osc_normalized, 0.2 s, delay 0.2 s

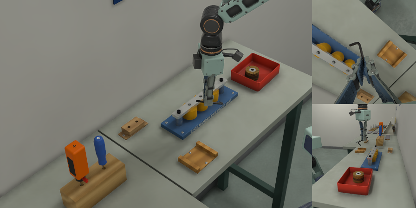R 363 330 142, -2 4 -100, -95 31 3, 5. Base. Camera -704 1002 1199, 69 -32 -65, -45 -89 -4

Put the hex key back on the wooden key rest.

[-0.135, 0.101, -0.091, -0.080, -0.158, 0.148, 1.00, 0.000, 0.000, 0.000]
